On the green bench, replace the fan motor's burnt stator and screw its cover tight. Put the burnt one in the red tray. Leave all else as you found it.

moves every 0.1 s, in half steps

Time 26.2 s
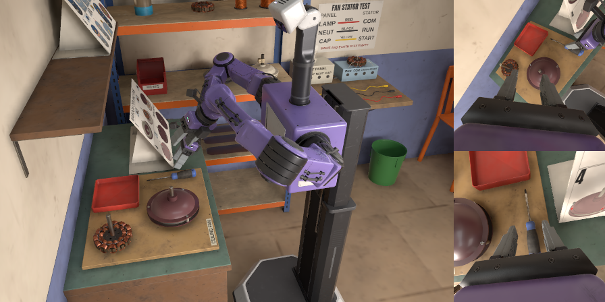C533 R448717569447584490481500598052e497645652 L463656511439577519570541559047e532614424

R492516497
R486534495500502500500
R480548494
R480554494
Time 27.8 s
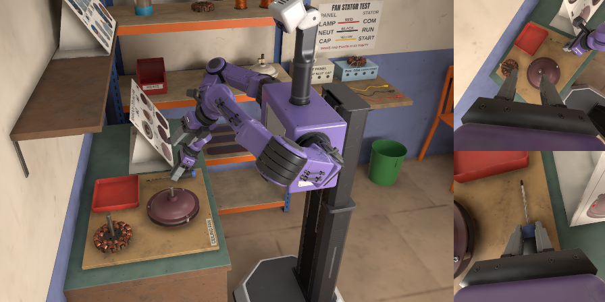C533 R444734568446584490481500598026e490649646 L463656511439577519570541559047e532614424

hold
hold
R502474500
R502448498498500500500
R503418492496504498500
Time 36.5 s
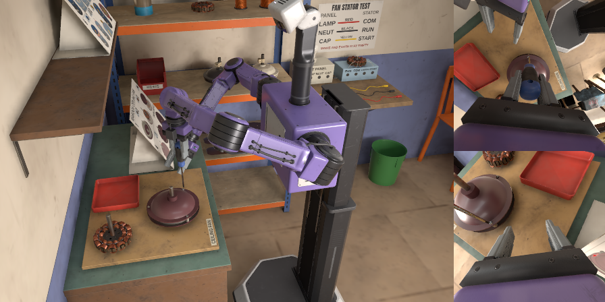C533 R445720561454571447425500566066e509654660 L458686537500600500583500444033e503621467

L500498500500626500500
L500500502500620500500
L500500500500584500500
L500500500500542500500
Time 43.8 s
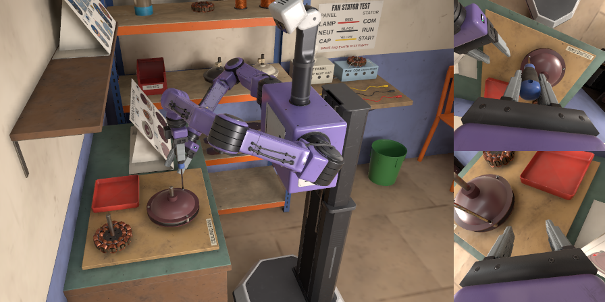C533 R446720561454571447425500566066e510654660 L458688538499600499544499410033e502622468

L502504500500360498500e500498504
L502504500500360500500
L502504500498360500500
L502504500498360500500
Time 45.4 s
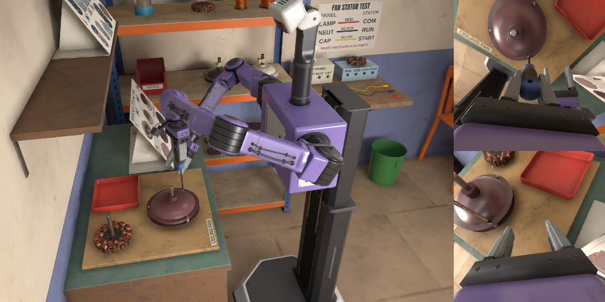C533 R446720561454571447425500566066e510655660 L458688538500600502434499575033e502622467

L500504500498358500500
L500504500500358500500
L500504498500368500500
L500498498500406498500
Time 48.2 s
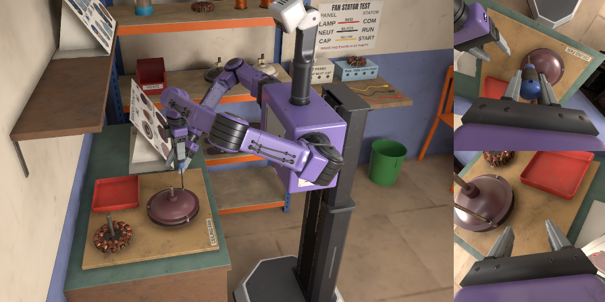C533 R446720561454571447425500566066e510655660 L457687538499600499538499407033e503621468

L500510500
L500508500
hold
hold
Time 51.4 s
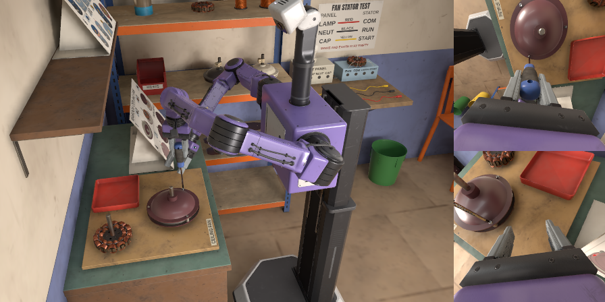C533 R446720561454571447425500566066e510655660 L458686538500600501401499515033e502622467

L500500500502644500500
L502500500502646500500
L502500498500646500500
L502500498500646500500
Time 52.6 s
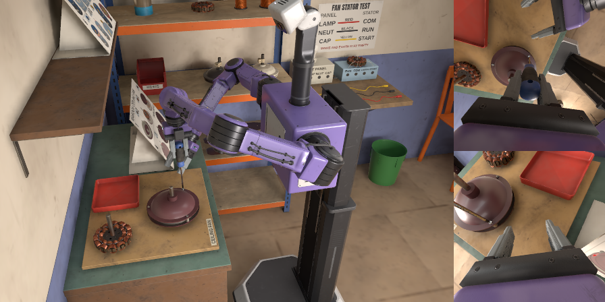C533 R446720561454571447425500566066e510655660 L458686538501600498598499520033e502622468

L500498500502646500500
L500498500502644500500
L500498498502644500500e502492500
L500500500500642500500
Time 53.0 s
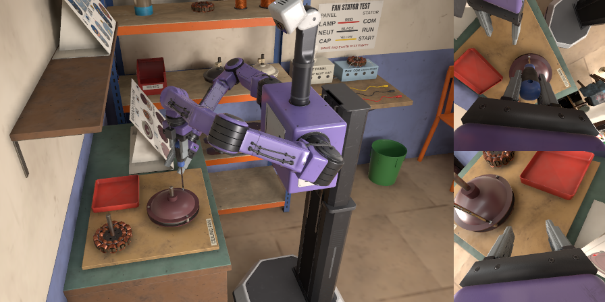C533 R446720561454571447425500566066e510655660 L458686538500600499583499445033e502622468

L500504500500622500500
L500506502500594500500
L500510500500554500500
L498510500500524500500
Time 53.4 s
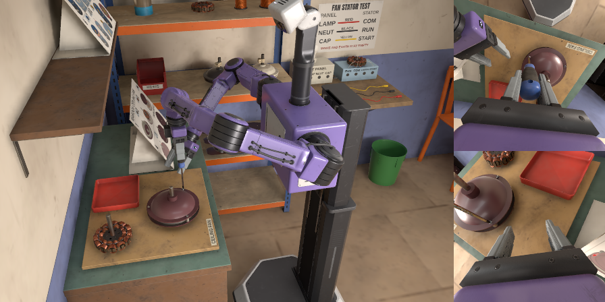C533 R446720561454571447425500566066e510655660 L458687538499600499524499403033e503622468

hold
hold
hold
L500504498500452500500
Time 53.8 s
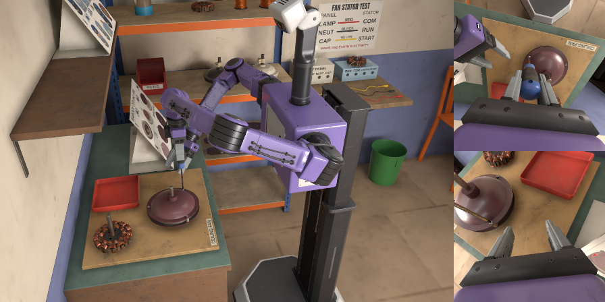C533 R446720561454571447425500566066e510654660 L457688538499600499522499402033e502622468

L502504498500404500500
L502504498500368500500
L502504500500362498500
L500504500500360498500
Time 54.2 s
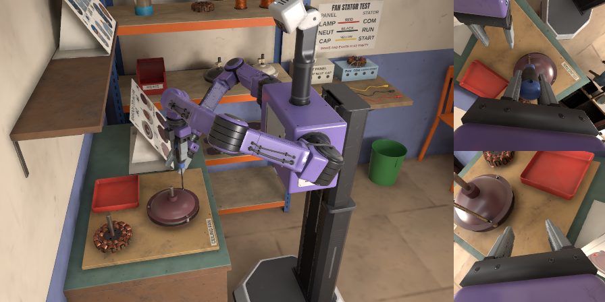C533 R446720561454571447425500566066e510655660 L458688538499600499569500428033e502622468

L502504500498360498500
L502504500498358500500
L502504500498358500500
L502504500500358500500
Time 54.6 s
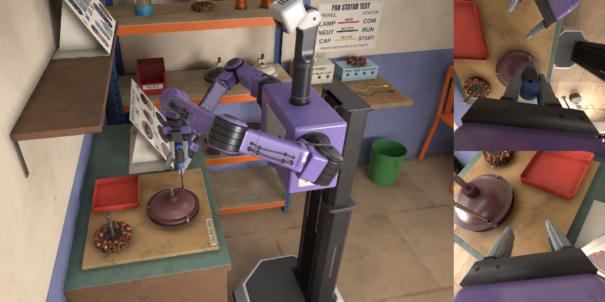C533 R446720561454571447425500566066e510655660 L458688538501600499599500516033e502623468

L502504500500360498500e500500498
L502504500500360498500
L502504500500360498500
L502504502498358498500
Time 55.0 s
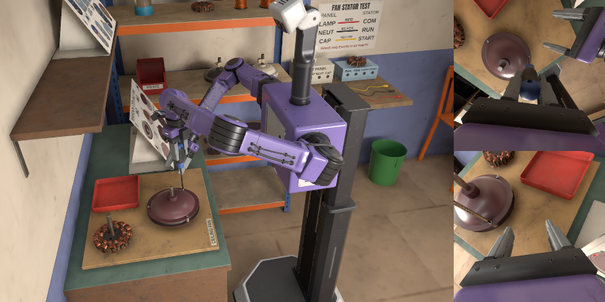C533 R446720561454571447425500566066e510654660 L458688538501600500562499579033e502623468

L502504502498358498500
L502504502498358498500
L502504500500360498500
L500504500500360498500
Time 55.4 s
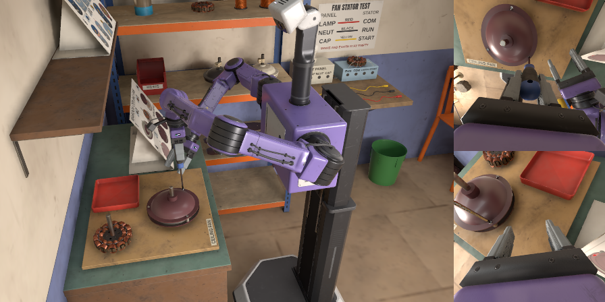C533 R446720561454571447425500566066e510654660 L458687538501600501470500595033e502623467

L500504500500360498500
L500504500500358498500
L500504500500358500500
L500504500500358500500
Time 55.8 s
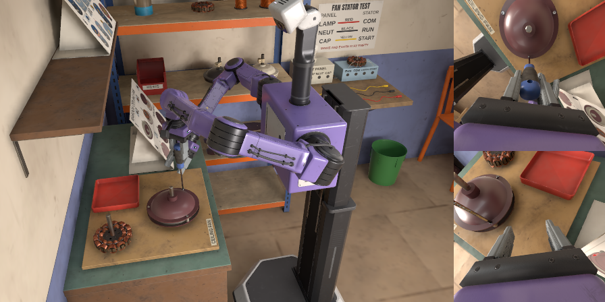C533 R446720561454571447425500566066e510654660 L458687538500600501408499540033e502623466

L500504500500368498500e502496502
L500498500500406498500
L500490500500460498500
L500490500500536500500
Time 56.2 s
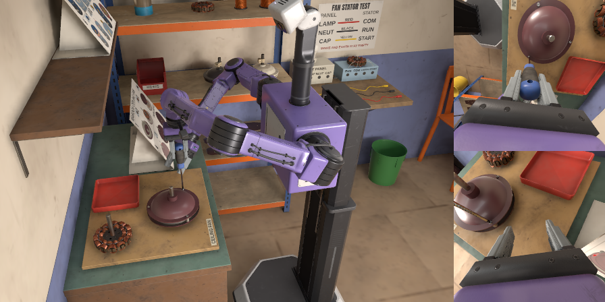C533 R445720561454571447425500566066e510655660 L457687538499600501402499480033e502622467

L502490500500596500500
L502496500500632500500
L502498500500642500500
L500500500500644500500
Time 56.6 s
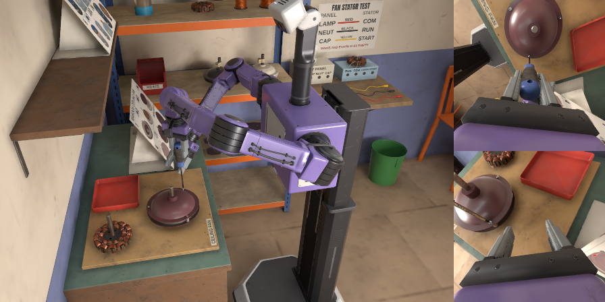C533 R446720561454571447425500566066e510655660 L458686538500600501411500546033e502622467

L500500500502646500500
L502500498502646500500
L502500498502646500500
L502500498502644500500
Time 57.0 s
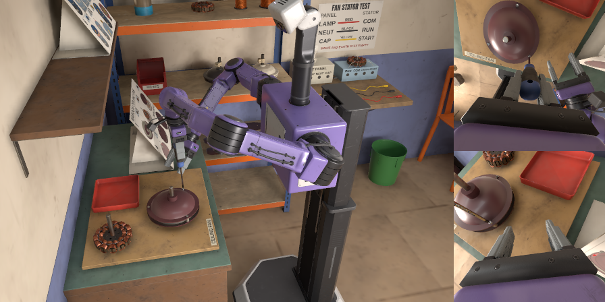C533 R446720561454571447425500566066e510655660 L458686538502600501481499598033e502622467

L500500500500644500500
L500500500500644500500
L500498500502646502500
L500498498502646500500
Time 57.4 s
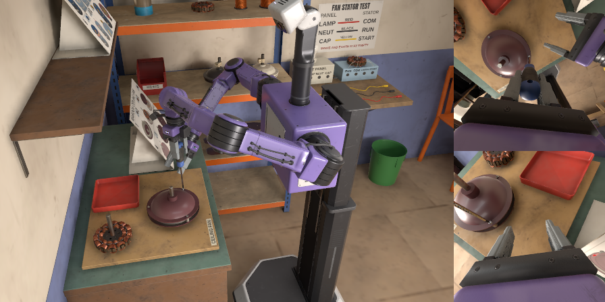C533 R445720562454571447425500566066e510655660 L458686538502600499564499577033e502622468

L500498498502646500500
L500500498500646500500
L500500500500646500500
L500500500500646500500
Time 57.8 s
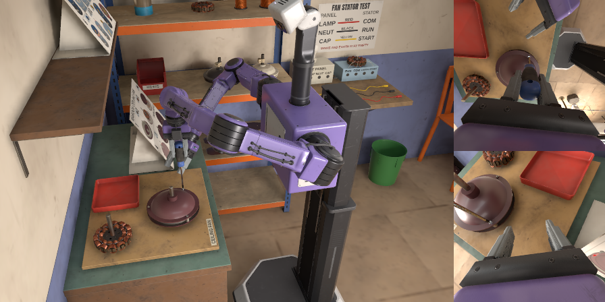C533 R446720561454571447425500566066e510655660 L458686538501600498600499497033e502622468

L500498500500644500500
L498498498502644500500
L498498498502640498500
L500504500500622498500
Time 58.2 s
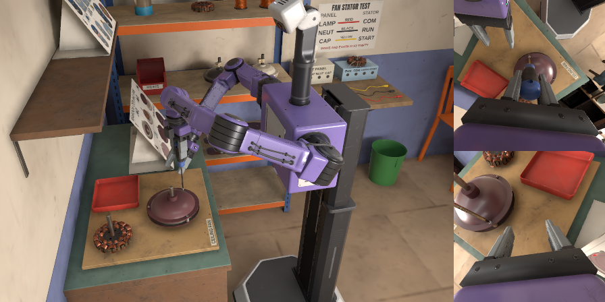C533 R446720561454571447425500566066e510655660 L458686538499600499561500421033e502622468

L500508502500594500500
L500510502500556500500
L500510500
hold
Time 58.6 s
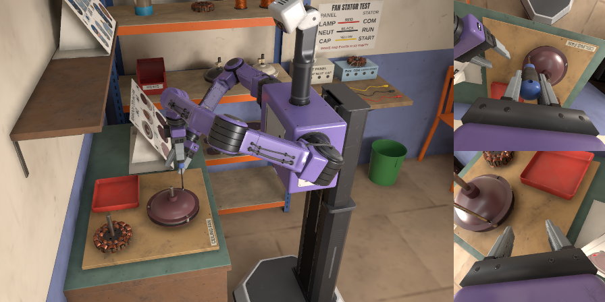C533 R446720561454571447425500566066e510655660 L457687538499600499522499403033e502623468

hold
L502504500500452500500
L500504500500404500500
L502504500500368500500e500498504
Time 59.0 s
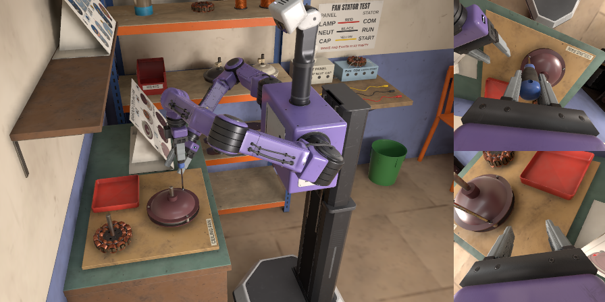C533 R446720561454571447425500566066e510655660 L458687538499600499535499406033e502623468

L500504498500360498500
L502504498500360498500
L502504500500358498500
L502504500498360500500
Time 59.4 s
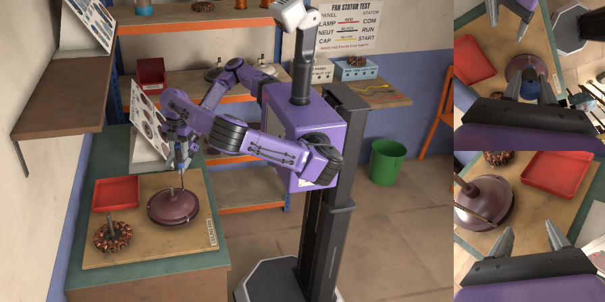C533 R446720561454571447425500566066e510654660 L458687538500600499593500463033e502622468

L502504500498358498500
L502504500498360498500
L502504500500358498500
L502504500498360500500
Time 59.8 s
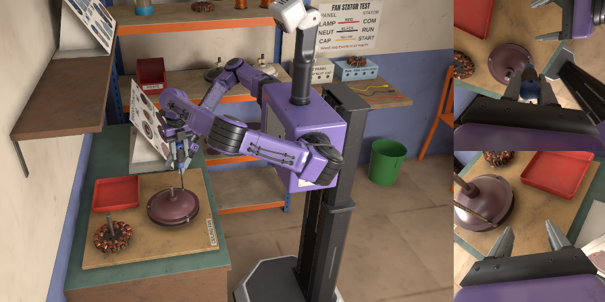C533 R446720561454571447425500566066e510654660 L458687538501600499589500546033e502623468

L502504500500358498500
L502504500498360498500e500500500
L502504500500358498500
L502504502498360498500
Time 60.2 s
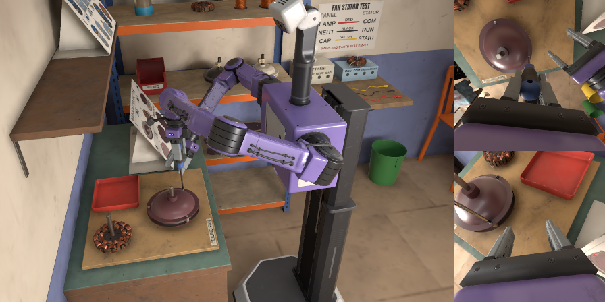C533 R446720561454571447425500566066e510654660 L458687538501600501513499599033e502623467

L502504502498358498500
L500504502498360498500
L500504500500358500500
L500504500500360500500
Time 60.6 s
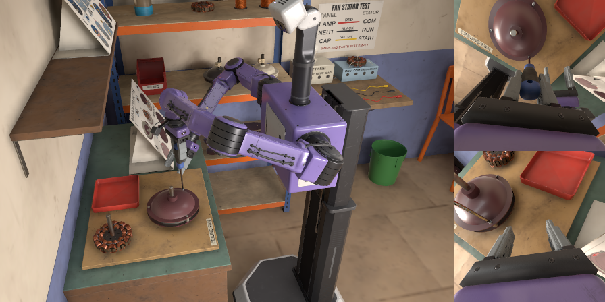C533 R446720561454571447425500566066e510654660 L458687538500600501433500575033e502623467

L500504500500358500500
L498504500500358498500
L498504500500366498500
L500498500500406498500
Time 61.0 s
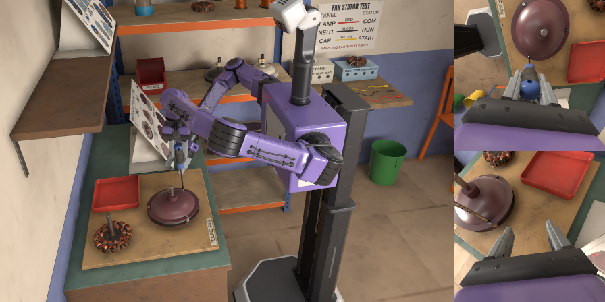C533 R446720561454571447425500566066e510654660 L458687538499600501400499509033e502624466

L500490500500460500500
L502490500500536500500
L502490500500596500500
L502496500502632500500
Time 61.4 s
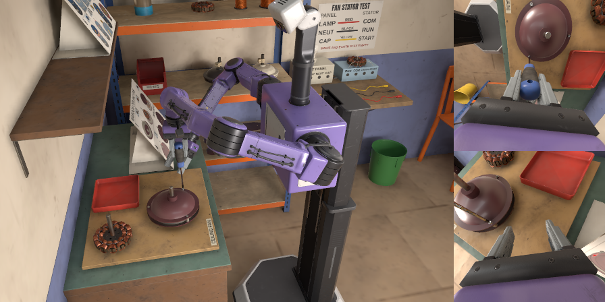C533 R445720561454571447425500566066e510654660 L458686538499600501400500495033e502623466

L500498500502642500500
L500500498502644500500
L500500498500646500500
L502498498500646502500
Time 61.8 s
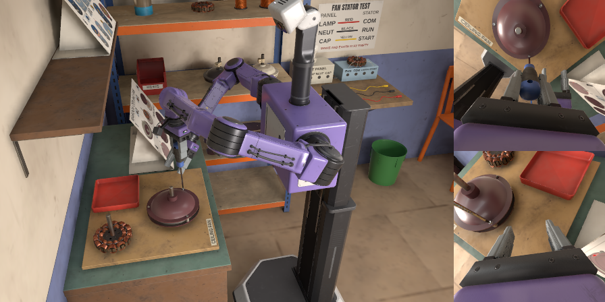C533 R445720561454571447425500566066e510654660 L458686538501600501440500580033e502623467

L502498500500646502500
L502498500502644500500
L500500500500644500500
L500500498502644500500
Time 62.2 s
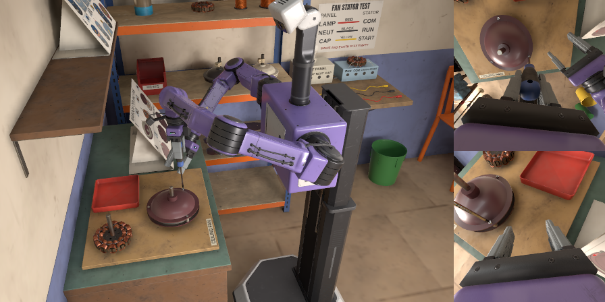C533 R446720561454571447425500566066e510654660 L458686538502600500525499597033e502623467

L500500498502646500500
L500498498502646500500
L500498500500646500500
L500500500500646500500
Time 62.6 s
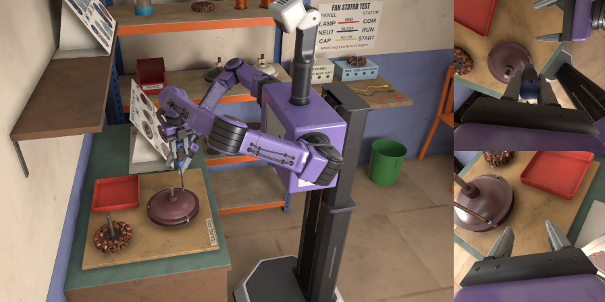C533 R446720561454571447425500566066e510654660 L458686538501600500586499551033e502623468

L500500500500646500500
L500500498502646500500
L500500498502644500500
L500500498500644500500
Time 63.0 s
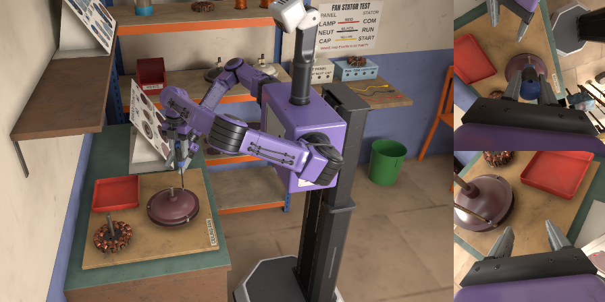C533 R446720561454571447425500566066e510654660 L458686538500600499589500454033e502622468

L500500500500640500500
L500502502500622500500
L500506502500594500500
L500510500500556500500
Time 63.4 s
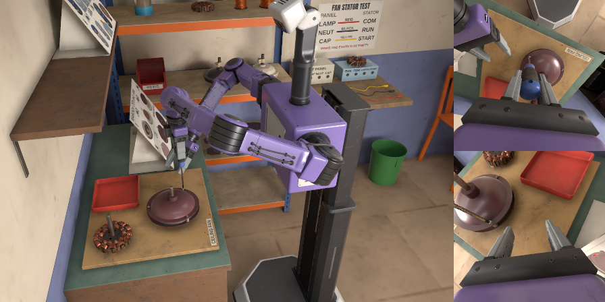C533 R446720561454571447425500566066e510654660 L458686538499600499532499405033e502622467

L500510498
L500508498
hold
hold
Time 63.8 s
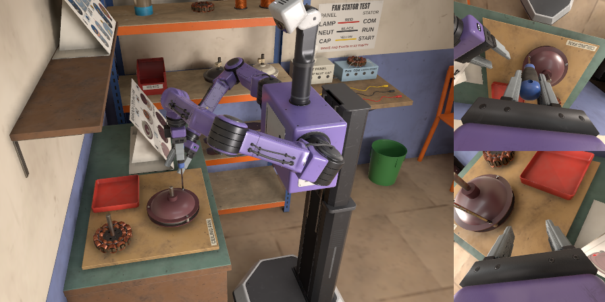C533 R446720561454571447425500566066e510654660 L458687538499600499521500402033e502623467

L500504500500452498500e502496506
L500504500500404498500
L502504500498368500500
L502504500498360500500
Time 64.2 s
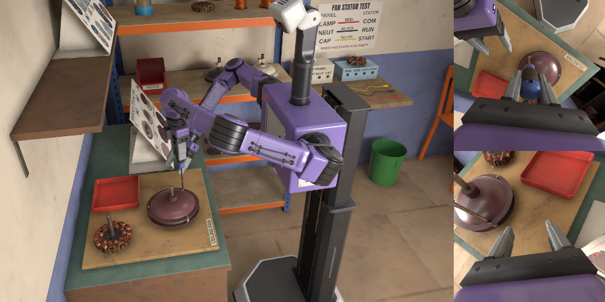C533 R446720561454571447425500566066e510655660 L458687538499600499561500421033e502622468

L502504498498360500500
L500504498500358498500
L502504498500358498500
L502504498498358498500
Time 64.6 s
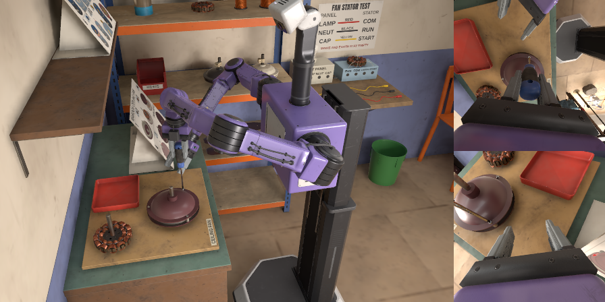C533 R446720561454571447425500566066e510655660 L458687538500600499600500495033e502623468

L502504500498360500500
L502504500498360498500
L502504500498360500500
L502504500500358500500
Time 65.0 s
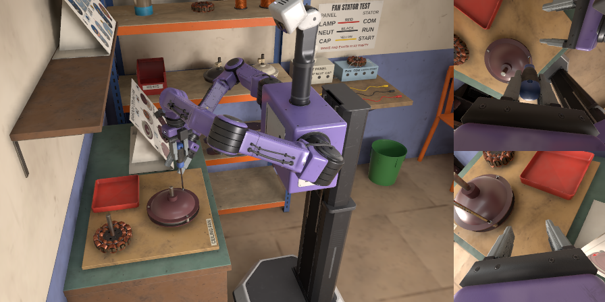C533 R446720561454571447425500566066e510655660 L458687538501600499577500564033e502623468

L502504500500358500500
L500504500500358498500
L500504502498360498500
L500504502498360498500
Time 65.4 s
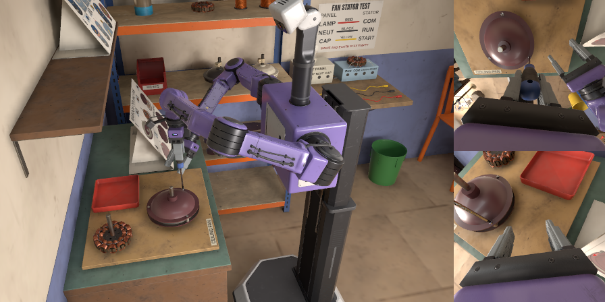C533 R446720561454571447425500566066e510655660 L458687538501600501491499600033e502624467

L500504502498360498500e502498498
L500504500500358500500
L500504500500358500500
L500504500500358500500
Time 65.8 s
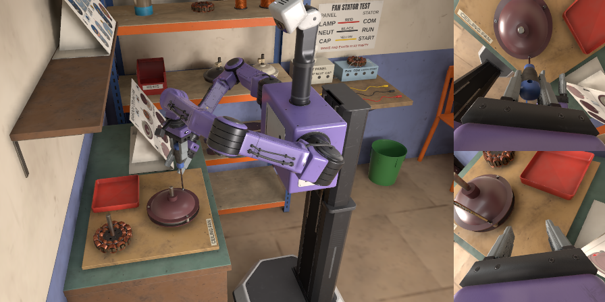C533 R446720561454571447425500566066e510654660 L458687538500600501419499559033e502624467

L500504500500360498500
L500502500500368498500
L500494500500406498500
L500486500500458500500
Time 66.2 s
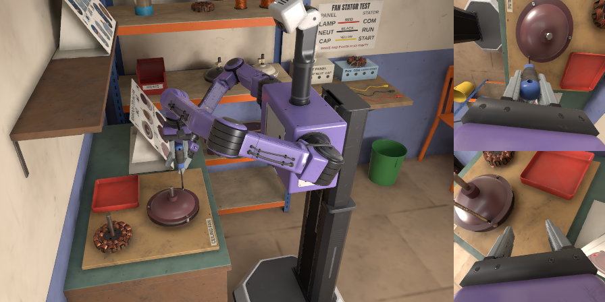C533 R446720561454571447425500566066e510655660 L458687538499600501401500485033e502624466

L496478502500532500500
L492478505500590500500
L481484508500624500500
L469492510502634500500
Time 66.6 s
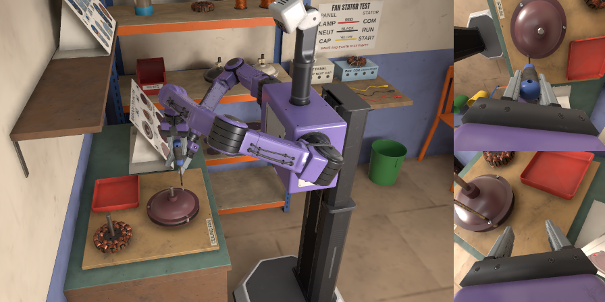C533 R446720561454571447425500566066e510654660 L457684539500600501401500513033e502623468

L455496508502636500500
L448496504502636500500
L438496495502636502500
L435498487502638502500
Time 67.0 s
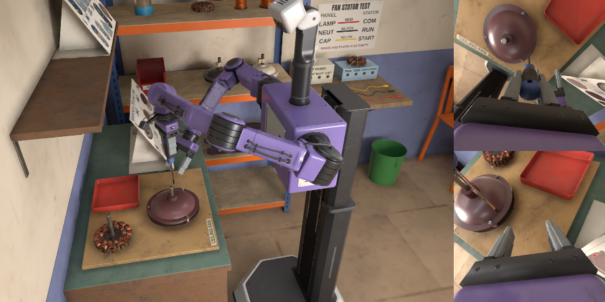C533 R445720561454571447425500566066e510654660 L449683540502600501443500582033e501625475

L432500474502638502500
L433502462502638502500
L438500449502636502500
L447502439500636502500
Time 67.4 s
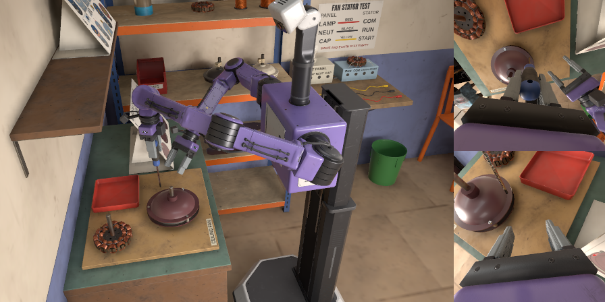C533 R445720562454571447425500566066e510654660 L435683534502600500533499594033e500629481

L457502434500636502500
L468502431500638502500
L479502432500638500500
L491502437500638500500
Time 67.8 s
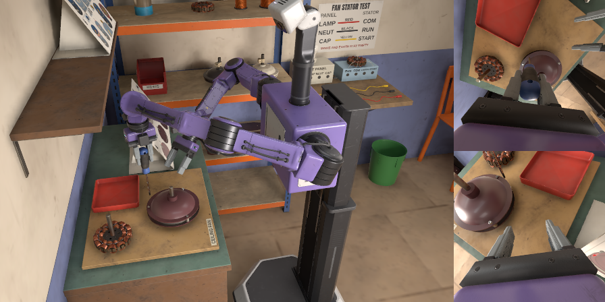C533 R445720561454571447425500566066e510654660 L429684524501600499588500547033e499630478

L500504446500636500500
L506504456502636500500
L507508468500636500500
L508510479500628498500
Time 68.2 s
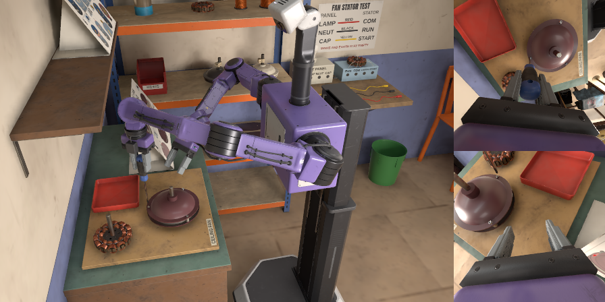C533 R446720561454571447425500566066e510654660 L429685515500600499594500466033e500628469

L505508490500590500500
hold
L502500500500512500500
hold
